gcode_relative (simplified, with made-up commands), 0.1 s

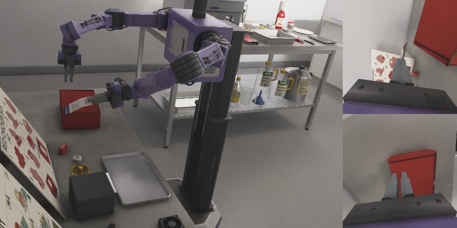R 596 -59 985, 4 0 -100, -100 4 -4, 12. L 537 175 988, 97 -1 -23, -23 1 -97, 0. Base. Camera 755 1462 1603, -36 -82 -44, -93 34 13

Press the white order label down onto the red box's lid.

T2 G91 G1 X-3.2 Y-23.2 Z-1.8 A0.0 B-0.2 C-0.2 S0.0
